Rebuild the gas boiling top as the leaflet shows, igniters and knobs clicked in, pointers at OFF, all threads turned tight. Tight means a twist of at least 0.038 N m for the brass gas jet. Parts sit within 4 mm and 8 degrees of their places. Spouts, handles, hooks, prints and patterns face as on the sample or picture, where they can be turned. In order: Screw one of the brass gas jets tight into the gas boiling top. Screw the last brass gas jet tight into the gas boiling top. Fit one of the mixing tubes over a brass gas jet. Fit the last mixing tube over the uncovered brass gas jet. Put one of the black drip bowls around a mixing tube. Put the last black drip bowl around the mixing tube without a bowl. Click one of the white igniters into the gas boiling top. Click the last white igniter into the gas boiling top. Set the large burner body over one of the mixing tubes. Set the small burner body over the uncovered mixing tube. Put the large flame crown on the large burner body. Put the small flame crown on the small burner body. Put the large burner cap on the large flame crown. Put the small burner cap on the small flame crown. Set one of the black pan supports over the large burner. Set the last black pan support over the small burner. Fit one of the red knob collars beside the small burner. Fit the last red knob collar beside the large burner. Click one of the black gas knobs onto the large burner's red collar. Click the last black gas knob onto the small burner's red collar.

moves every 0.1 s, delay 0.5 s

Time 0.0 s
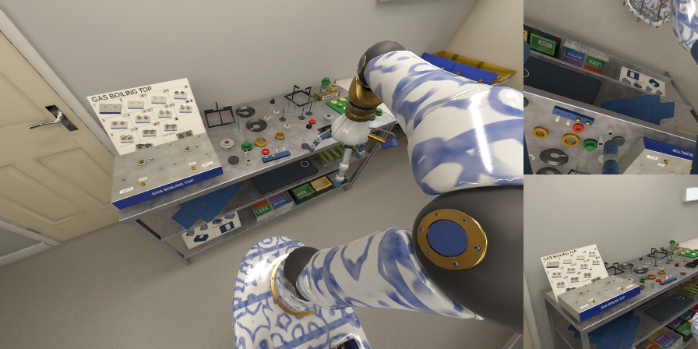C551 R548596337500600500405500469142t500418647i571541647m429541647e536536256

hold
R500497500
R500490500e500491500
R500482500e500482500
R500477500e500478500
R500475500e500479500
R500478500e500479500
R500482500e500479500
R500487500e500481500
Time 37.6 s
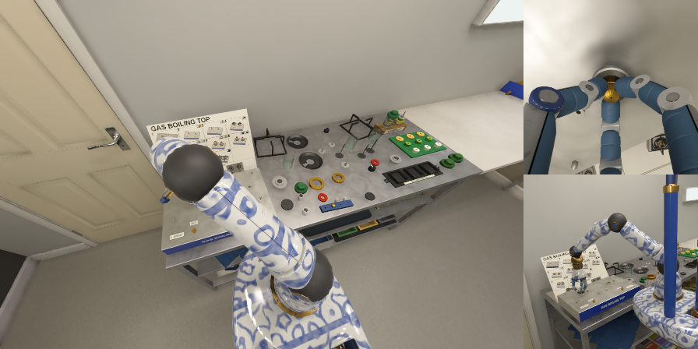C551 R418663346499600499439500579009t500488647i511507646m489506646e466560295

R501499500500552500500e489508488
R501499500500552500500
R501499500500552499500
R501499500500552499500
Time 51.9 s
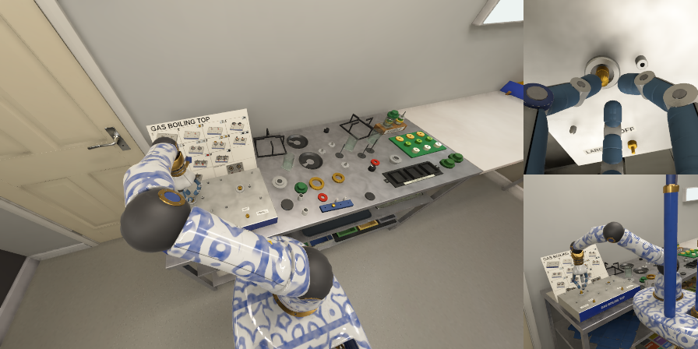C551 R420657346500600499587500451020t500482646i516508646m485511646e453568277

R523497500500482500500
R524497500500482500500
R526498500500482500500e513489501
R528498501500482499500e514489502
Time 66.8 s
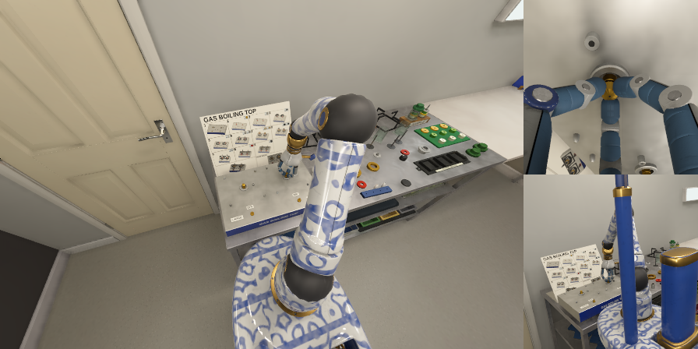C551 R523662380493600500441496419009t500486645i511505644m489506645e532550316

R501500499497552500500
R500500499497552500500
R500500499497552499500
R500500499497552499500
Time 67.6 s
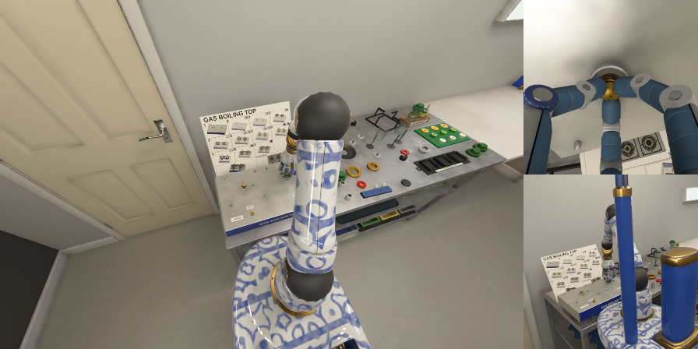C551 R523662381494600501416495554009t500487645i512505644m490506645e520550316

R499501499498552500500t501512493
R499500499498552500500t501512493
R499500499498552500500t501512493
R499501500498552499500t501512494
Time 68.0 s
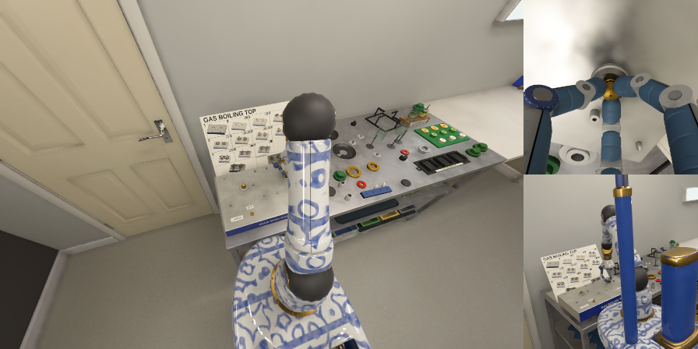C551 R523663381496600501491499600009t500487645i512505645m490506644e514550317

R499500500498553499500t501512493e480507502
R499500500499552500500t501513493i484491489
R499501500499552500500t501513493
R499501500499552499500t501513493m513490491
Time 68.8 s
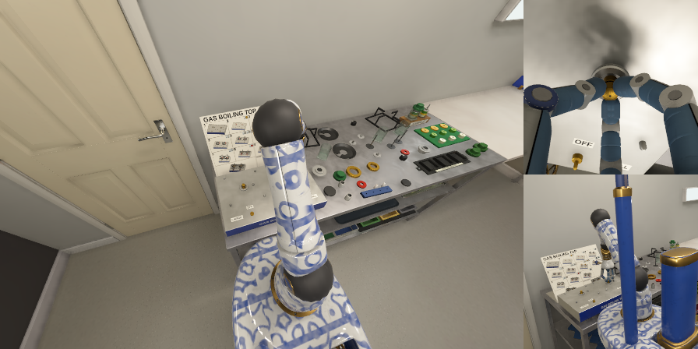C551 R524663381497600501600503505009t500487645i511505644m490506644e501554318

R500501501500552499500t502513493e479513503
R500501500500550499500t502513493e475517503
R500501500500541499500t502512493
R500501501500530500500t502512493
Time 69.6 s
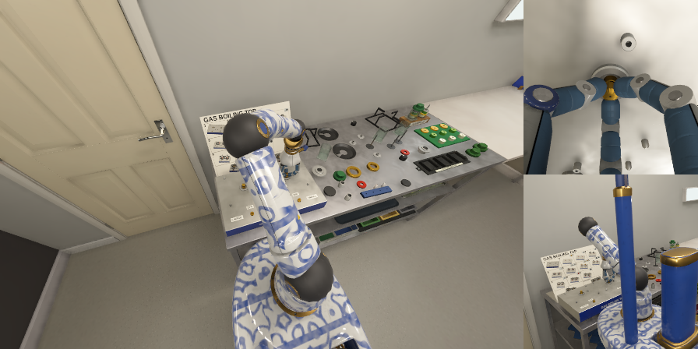C551 R523663381499600501502501400009t500487645i511505644m490506644e484563320

Rt501510495i487493492m510493494
Rt500503499i496497498m503497498
R501500501499498500500t500499500i501500500m499500500
R501501501499489500500t500499500i501501500m499501500
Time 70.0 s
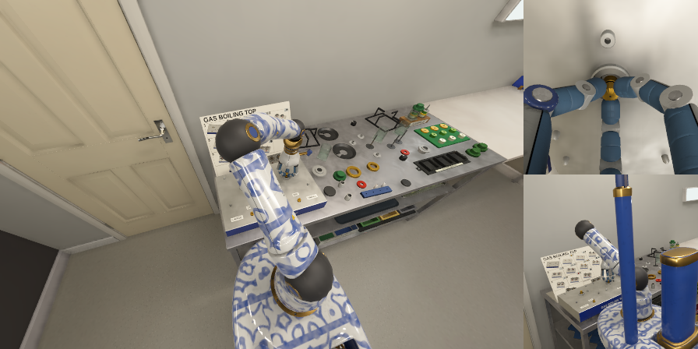C551 R523663381499600501474501403009t500487645i511505644m490506644e481565320

R501501500500477500500
R500500500501463500500
R500499500500453500500
R500499500500449500500
R500500500500448500500
R500500499500447500500
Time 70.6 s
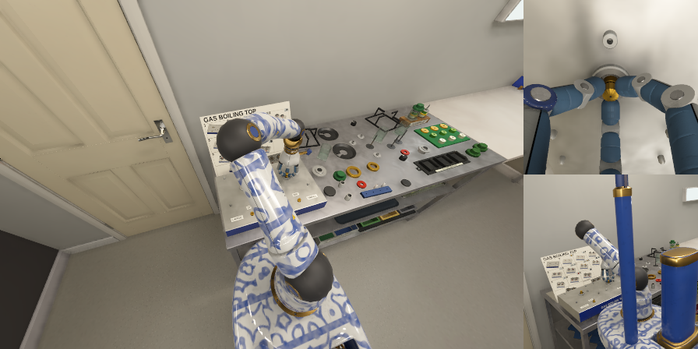C551 R523663381499600500482500402013t500485645i513506645m488507645e482565321

R500499500500447500500i500499500m502499499e514491498
R500499500500448500500
R500500500500448500500m501499499
R500500500500448500500i499499499
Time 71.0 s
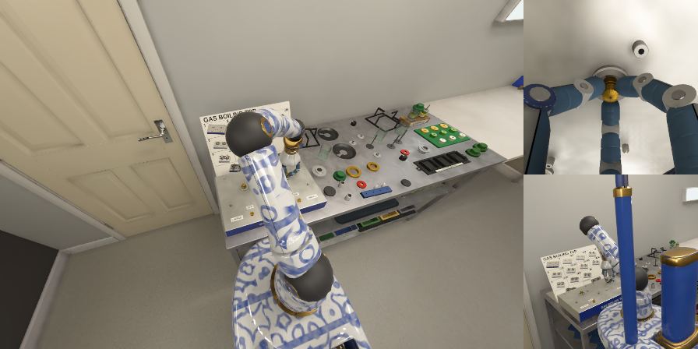C551 R523663381499600500546501411013t500485645i513507645m487507645e489560319

R500500500500447500500m501500500
R500499500500448500500i499499499
R500499500500448500500
R500500500500448501500
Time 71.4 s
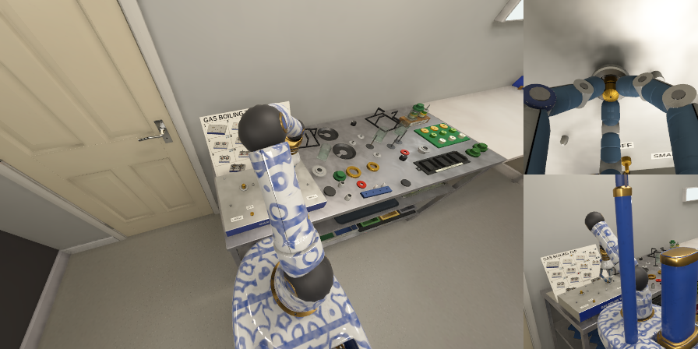C551 R523663381500600500593500463013t500485645i513507645m488507645e495556319

R500500500500448500500
R500500500500448500500
R500500499500447500500m502500499
R500500500500447500500i499499500e511499499
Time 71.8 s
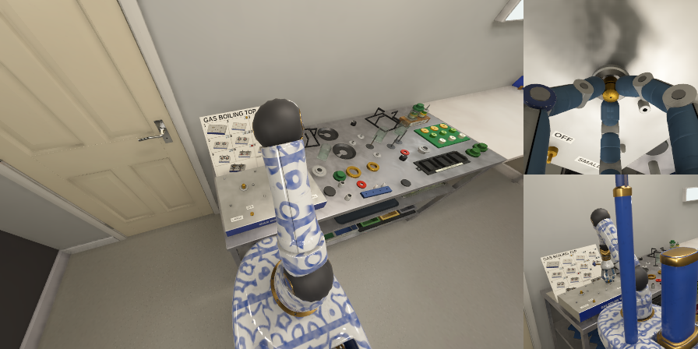C551 R523663380500600500587500550013t500485645i513506644m488507645e503553318

R500500500500448500500
R500499500500448500500m502499499
R500499500500447500500
R500500500500448500500i498499499
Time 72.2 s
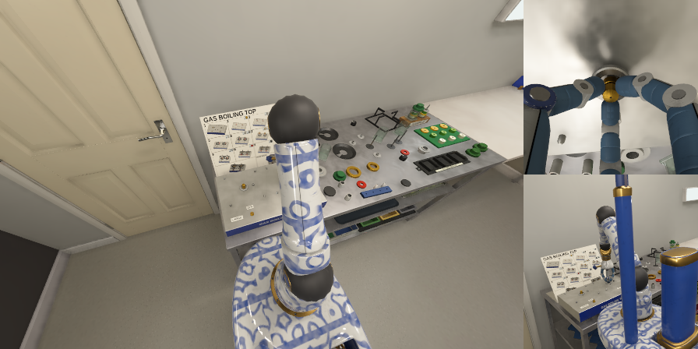C551 R523663381500600501524499597013t500485645i513506644m488507645e510551317

R500500499500448499500
R500500499500447499500
R500500500500448500500
R500500500500448500500
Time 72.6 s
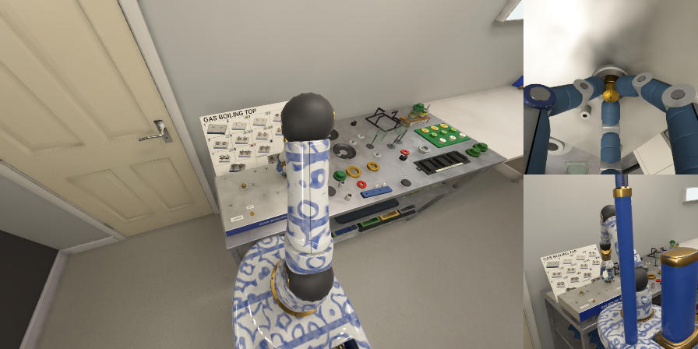C551 R523663381499600501447499585013t500485645i513506645m488507645e515550317

R501500500500448500500
R500500500500448500500
R500500500500447500500
R500500500500447500500
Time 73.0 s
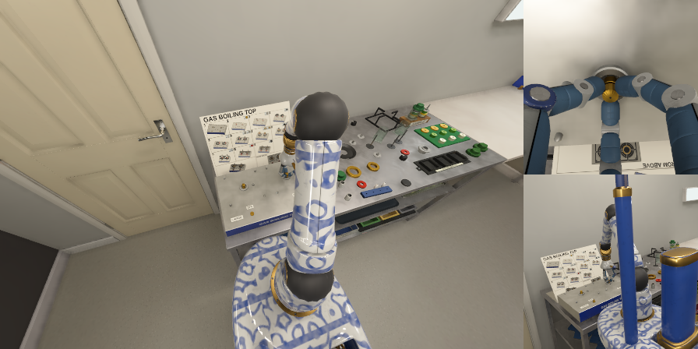C551 R523663381500600501402500520013t500485645i513506644m488507645e521549316

R500500500500450500500m503499499e509501500
R501500500500459500500
R500500500500471500500
R500500500500484500500
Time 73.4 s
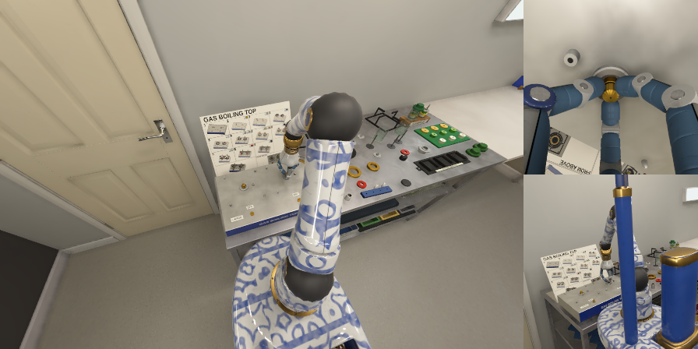C551 R523663381499600501417500444013t500485645i513506644m488507644e527550316

Rt500500499
hold
hold
Rt500499502i502503502m497502502
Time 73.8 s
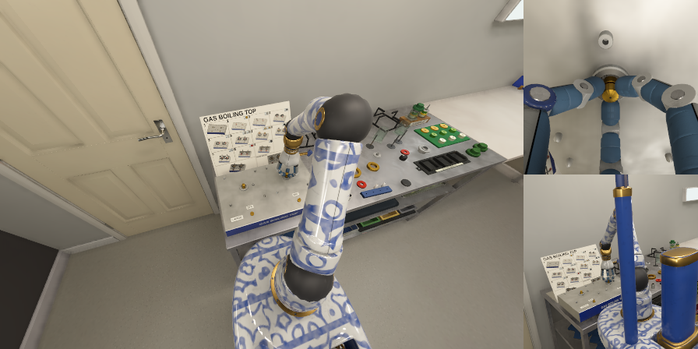C551 R523663381499600500477500403012t500485645i513506644m488507644e532550316

Rt500500502i503503502
Rt500501502i503503502m497502502
Rt500504501
Rt500505500
Rt500501500i499500500m501500500
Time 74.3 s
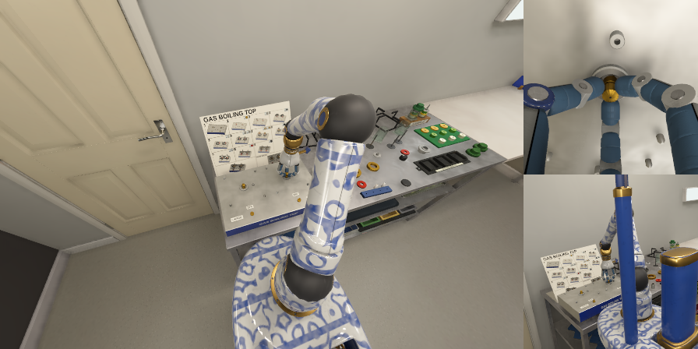C551 R523663381499600500491500400013t500485644i513506644m488506644e532550316

Rt500506496i491495496m509495496
Rt500512493i484491491m516491491
Rt500516491i481489488m519489488
Ri484491490m516490489
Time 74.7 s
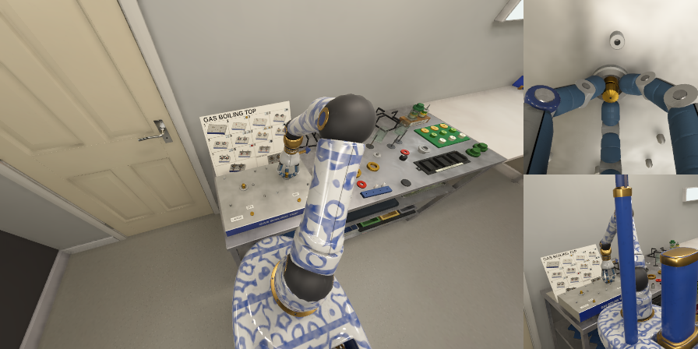C551 R523663381499600500490500400017t500486647i516509647m485508647e532550316

R500499499500502500500
R500499499500511500500t500510495i491495495m510494494
R500499499500523500500t500511494i490494494m511494493
R500499499500536500500t500513493i488493493m513493492
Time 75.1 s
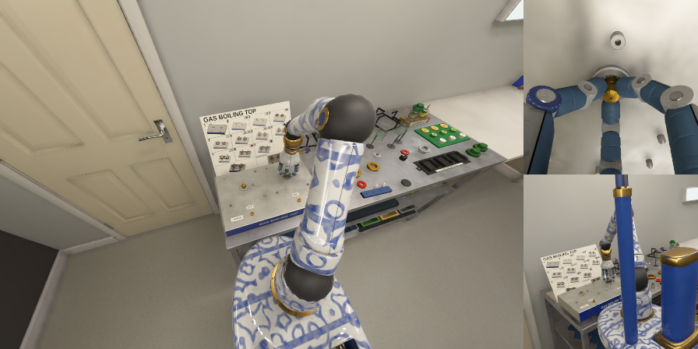C551 R523663381499600500490500400010t500488646i511507645m489506645e532551316

R501499500500547500500t500514492i486492491m515492490
R500499499500552500500t500515492i485491491m516491490
R500499499500553500500
R500499499500552500500
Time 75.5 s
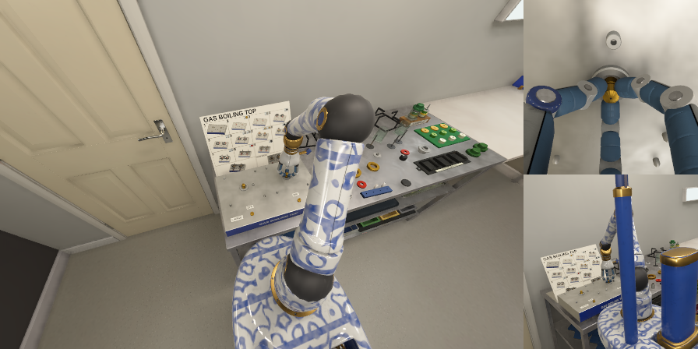C551 R523663380499600500483500401009t500488646i511506645m489506645e532550316

R500499499500552500500
R500499499500552500500
R500499500500552500500
R500499500500552500500
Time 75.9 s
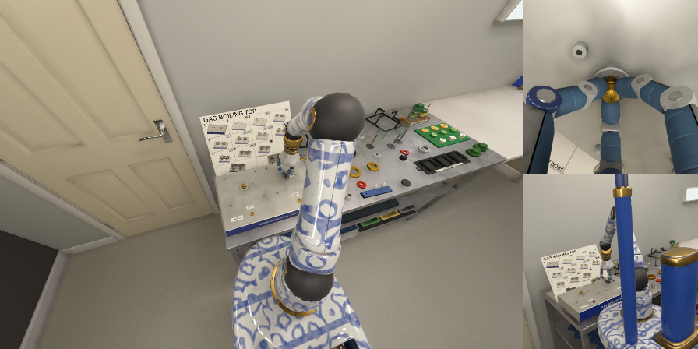C551 R523663381499600501420500440009t500488646i511506645m489506645e527550316

R500499500500552501500
R500499500500552501500
R500499500500552500500
R500499500500552500500e483502501
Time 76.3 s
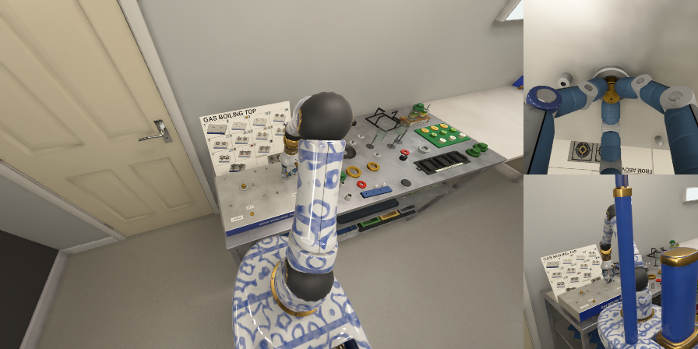C551 R523663380500600501401500516009t500488646i511507645m489506645e522549316

R500499500500552500500
R500499500500552500500
R500499500500552500500
R500499500500552500500i485490490m515490490
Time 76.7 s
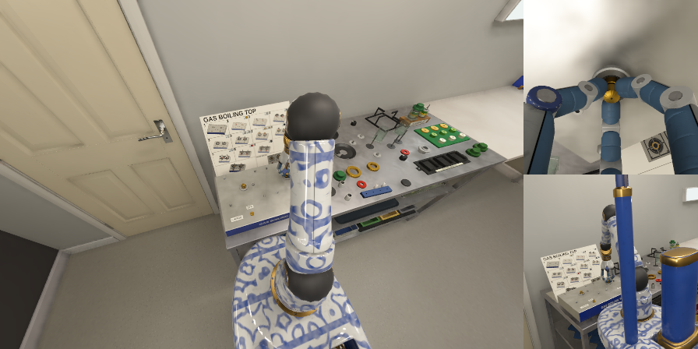C551 R523663381499600501443499582009t500488646i511506645m489506645e517550317

R500499500500552500500
R500499500500552500500
R500499500500552500500
R501499500500552500500
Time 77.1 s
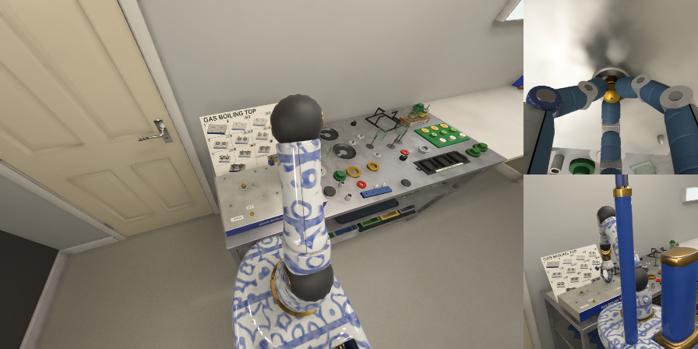C551 R523663380500600501519499598009t500488646i511506645m489506645e510551317

R501499500500552500500
R500499500500552500500
R500499500500552500500
R501499500500552500500e481509501
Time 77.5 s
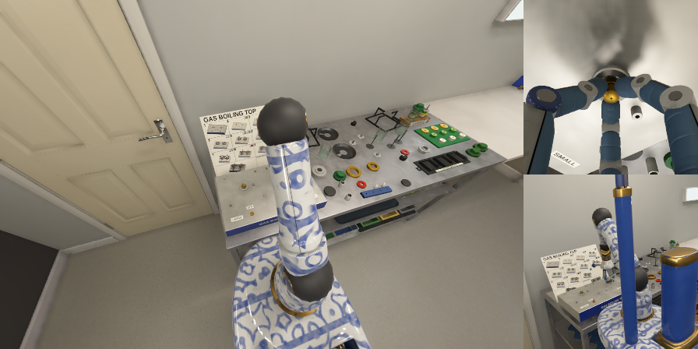C551 R523663380500600500578500563009t500488646i511506645m489506645e504553318

R501499500500552500500
R501499500500552499500
R501499500500552499500
R500499500500552500500
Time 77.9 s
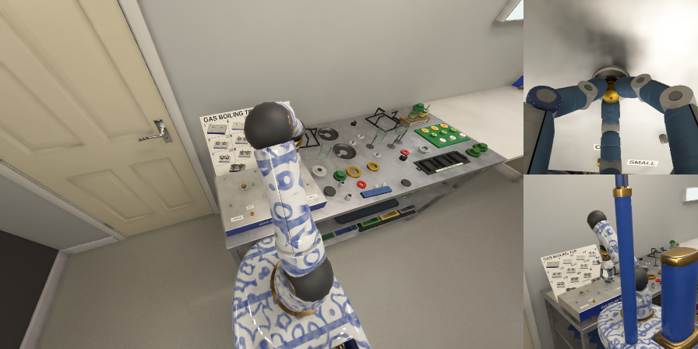C551 R523663380499600500598501478009t500488646i511506645m489506645e498555319

R501499499500550500500
R501499499500541500500
R501499499500529500500
R501499500500516500500
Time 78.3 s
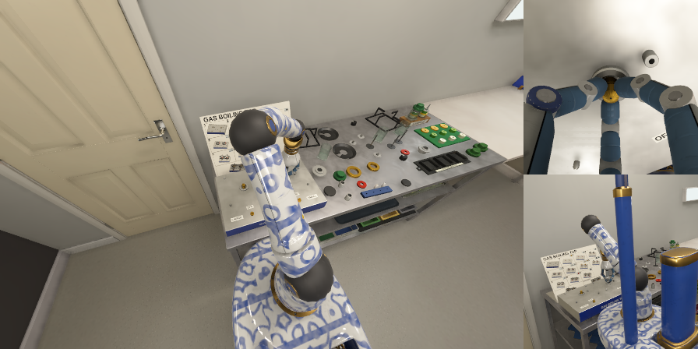C551 R523663381499600500552501415009t500488646i511506645m489506645e490559319

hold
hold
Rt500511494i489492493m511492493
Rt500504498i496497498m504497498
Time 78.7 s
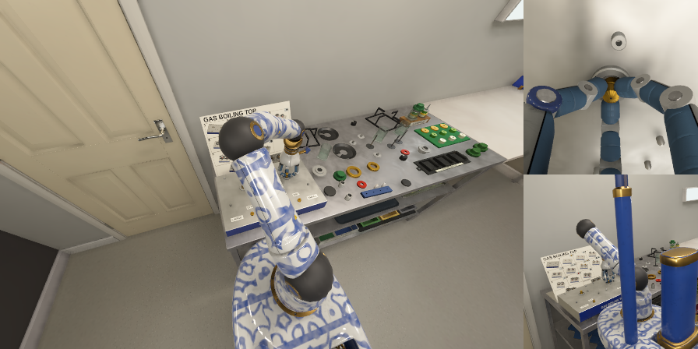C551 R523663380499600501487501401009t500488646i511506645m489506645e483564320

Rt500499500i501500500m499500500
Rt500499500i501501500m499501500
Rt500498500i502501500m499501500
Rt500498500i502501500m499501500
hold
Ri500500499m499500499
R500500499500498500500i499499500
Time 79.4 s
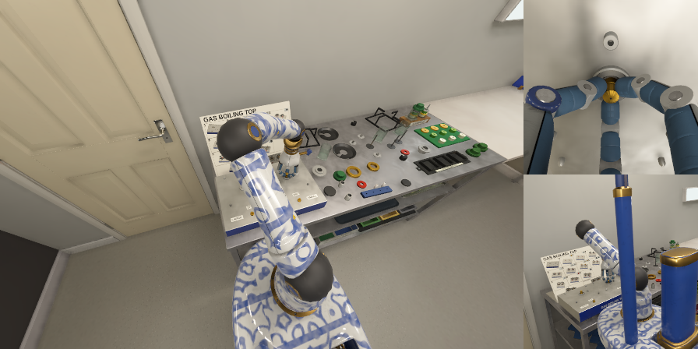C551 R524663381499600501478501402012t500486646i512507645m487507646e482565320

R500500499500489500500
R500499500500477500500t500498500i501500501m500501501
R500499500500463500500i502501501m499501501
R500500500500451500500t500498500i502502501m499501501e512490498
R500500500500447500500i502502501m499501501
R500499500500447500500t500499500
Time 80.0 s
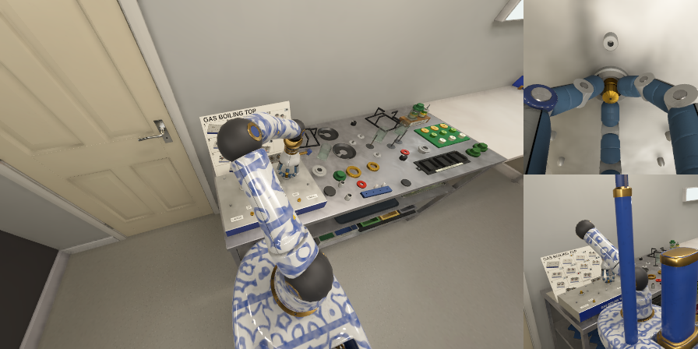C551 R524663380499600501480501402016t500484646i514508645m486508645e482564320

R500499500500447500500
R500499500500446500500
R500500500500446500500
R500500500500447500500
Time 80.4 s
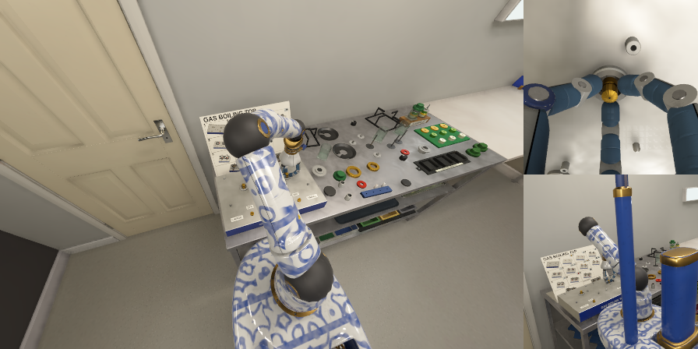C551 R523663380499600501533501405019t500482646i515508646m485508646e487561320

R500499500501447500500
R500499500500447500500
R501500500500447500500
R500500500500446500500
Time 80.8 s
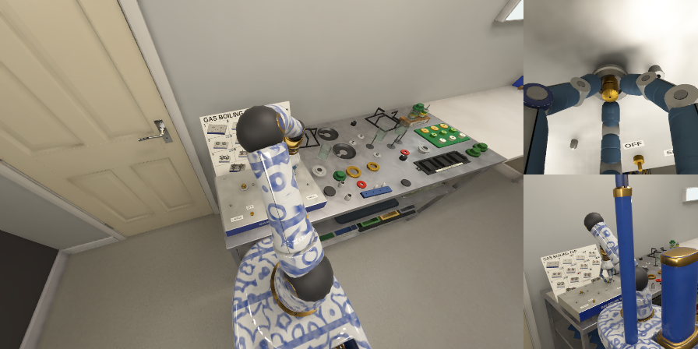C551 R523663380499600500587501450021t500481646i516509646m484509647e494556319

R500499500500446500500
R500499500500447500500
R500500500500447500500e511498499
R500500500500447500500
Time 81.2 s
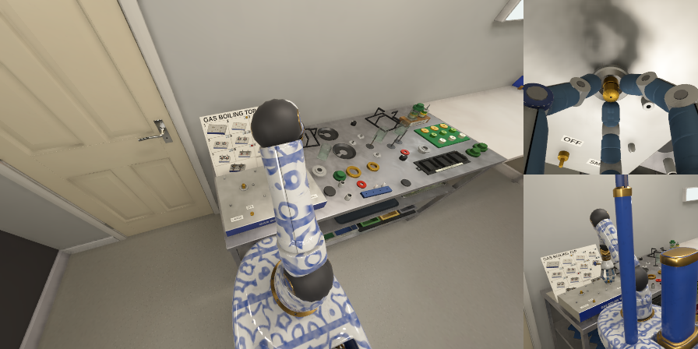C551 R523663381500600501592500539021t500481646i516509646m484509647e502553318

R500500500500447500500
R501500500500446500500
R500500500500446500500
R499499500500447500500
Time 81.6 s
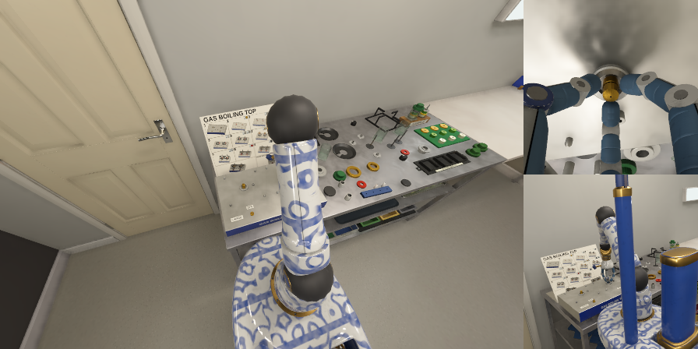C551 R523663381500600501534499594021t500481646i516509646m484509647e509551317

R500499499500447500500
R501500499500446499500
R500500500500446499500
R500500500500447500500
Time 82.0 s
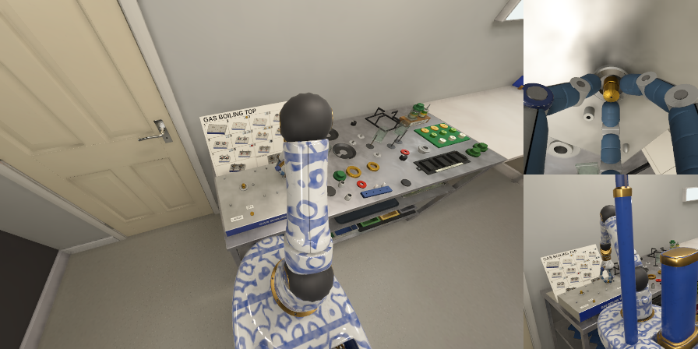C551 R524663381500600501454499589021t500481646i516509646m484509647e514550317

R500500500500447500500
R500500500500447500500
R500500500500447500500
R500500500500449500500
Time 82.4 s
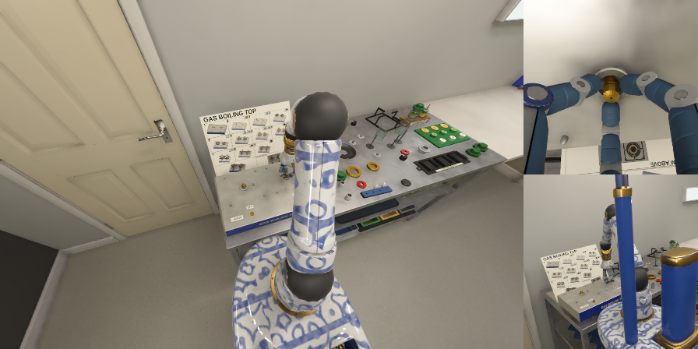C551 R524663380500600501404499526021t500481646i516509646m484509647e520549316

R500499500500458500500e507500500
R500499500500470500500
R499500500500484500500
R500500500500495500500
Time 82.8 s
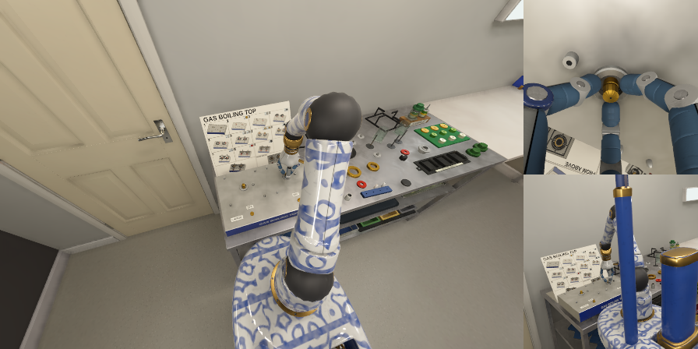C551 R523663381500600501410500456021t500481646i516509646m484509647e526550316

hold
hold
Rt500503500i498499500m502498500
Rt500505500i496498500m504497500
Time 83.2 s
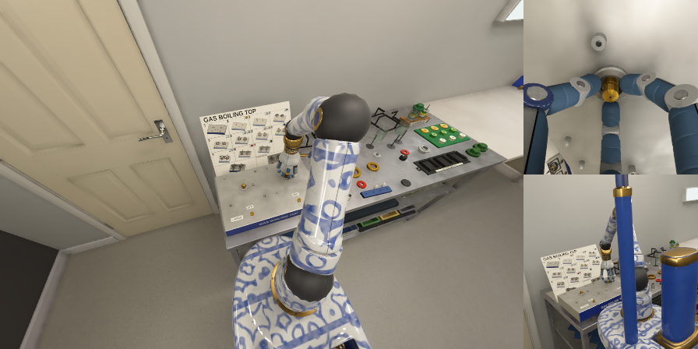C551 R524663381500600501463500407021t500481646i516509646m484509647e530550316

Rm505497500
Rt500505500i496497500m505498500
Rt500503500i496497500m503499500
Rt500501500i500499500m502499499
Rt500506497i492496496m509494495
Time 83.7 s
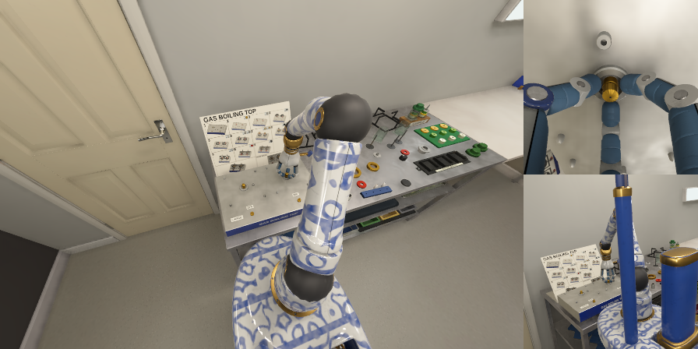C551 R523663381500600501467500405020t500482646i516509646m484509647e531550316

Rt500512494i485492491m516491490
R500500500500502500500t500514492i483490489m519489488
R500500500500511500500
R500500500500523500500t500511494i487493492m515491491
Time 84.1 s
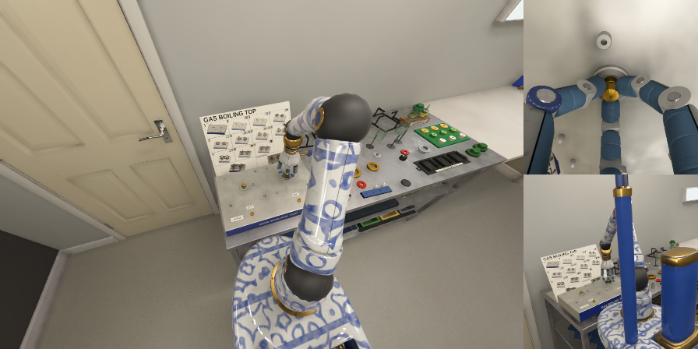C551 R523663381500600501467501405012t500486647i512507647m488507647e531550316

R500500499500538500500
R500500500500548500500t500512494i485492491m516490490
R500500500500552500500t500514493i483491489m518489488
R500500500500553500500t500515491i481489487m520488486
R500500500500553500500
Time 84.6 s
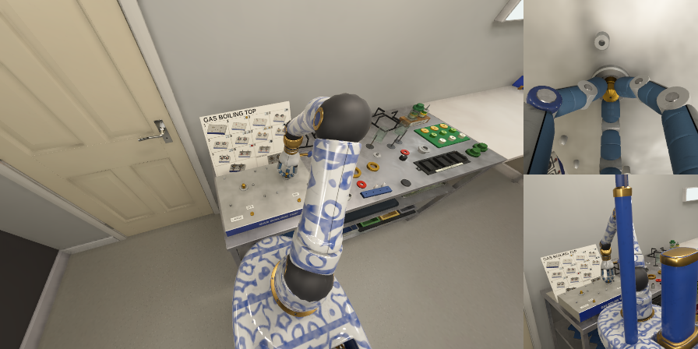C551 R523663381500600501461500408009t500488646i511506646m489506647e530550316

R500499500500554500500t500515492
R500499500500554500500
R500499500500553500500
R501499500500553500500
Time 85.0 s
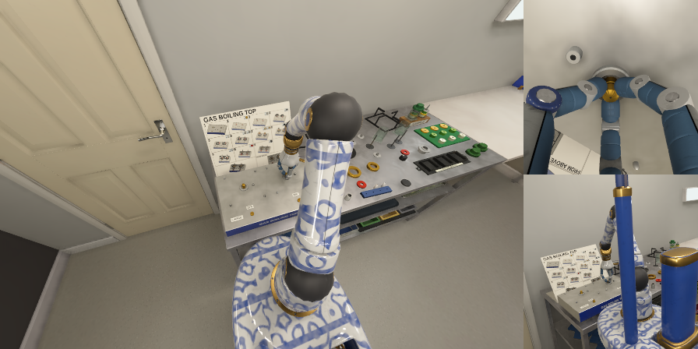C551 R523663381500600501412500453009t500488646i511506646m489506647e525550316

R501500500500554500500
R500499500500554500500
R500499499500553501500
R501500499500553501500e484503501
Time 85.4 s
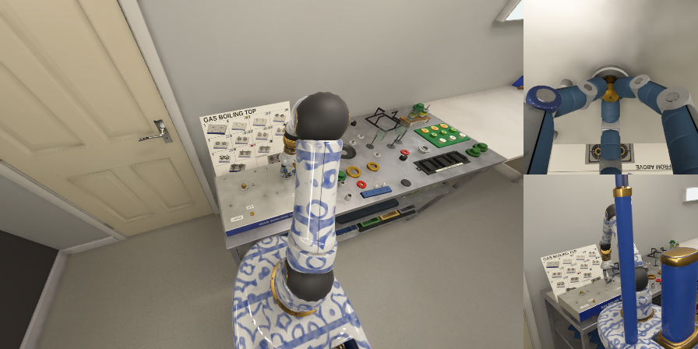C551 R523663381500600501403500523009t500488646i511506646m489506646e520550317

R501499500500553500500
R500499500500553500500
R500500499500553500500
R500500499500553500500
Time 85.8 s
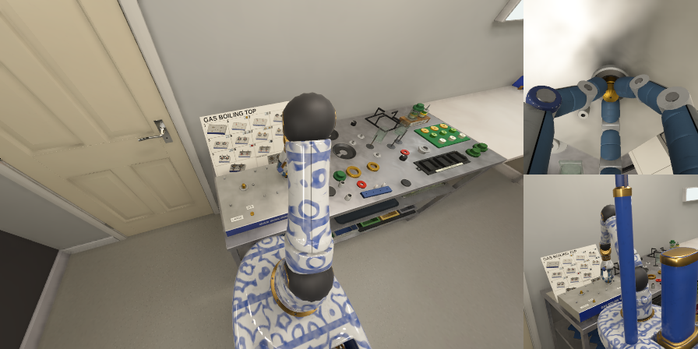C551 R523663381500600501460499592009t500488646i511506646m489506646e514550317

R500499500500553500500
R500499500500554500500
R500500499500554500500
R500500499500553500500
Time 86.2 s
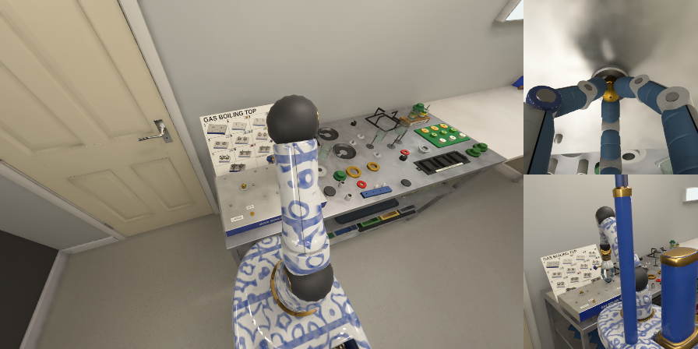C551 R523663381499600501540499592009t500488646i511506646m489506646e508551317

R500499500500553500500
R500500500500553500500
R500500500500554500500i480491487m519488487
R500499500500554500500e480511502
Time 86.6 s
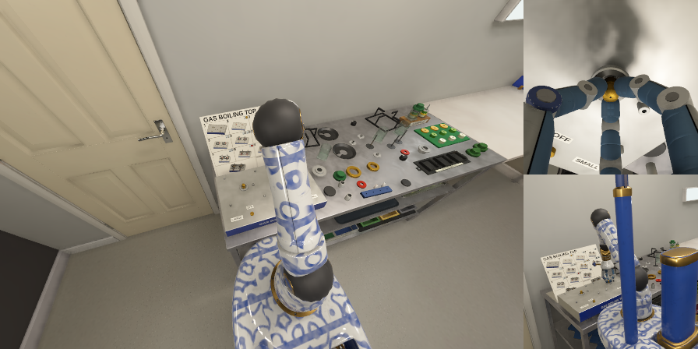C551 R523663381500600501594500533009t500488646i511506646m489506646e501553318

R500500500500553500500
R500500499500553500500
R500499499500552500500
R500500500500542500500
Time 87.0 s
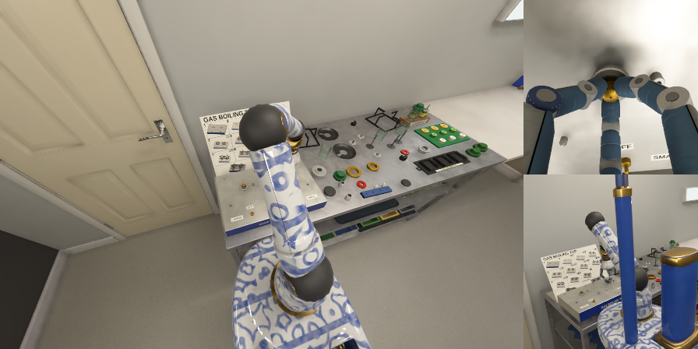C551 R523663381500600501589501454009t500488646i511506646m489506646e494557319

R500500500500530500500
R500499500500516500500
hold
Rt500510495i487493492m513491492
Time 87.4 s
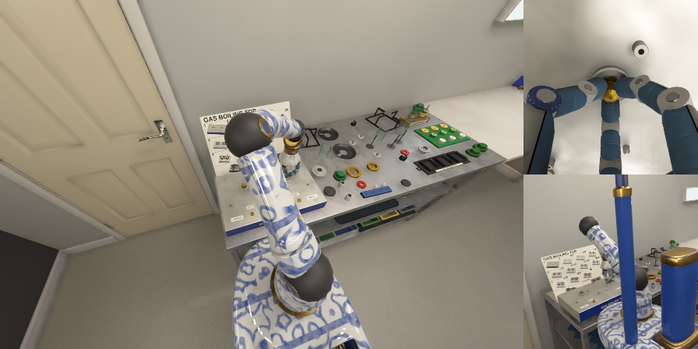C551 R523664380499600501526501403009t500488646i510506646m489506646e486562320

hold
Rt500508496i490495494m510493494
Rt500503499i496498498m504498498
Rt500499500i500501500m500500499
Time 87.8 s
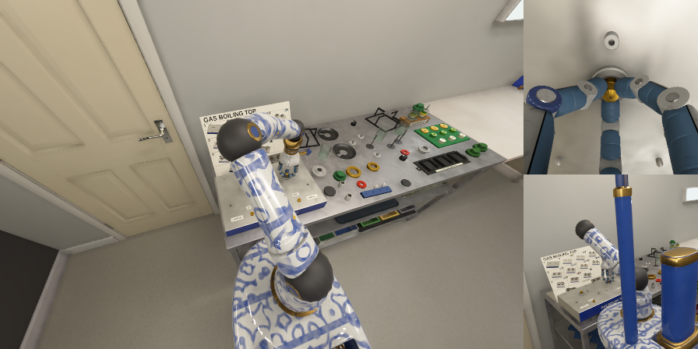C551 R523664381499600501479501402009t500488646i510506646m489506646e482565320

Ri501501500m499500500
Rt500498500i501501500m499501500
Rt500498500i501501500m498501500
Rt500497500i503502500m497502500
hold
Ri502501500m498501500
Rt500499500
R500500500500499500500t500499500i501500500
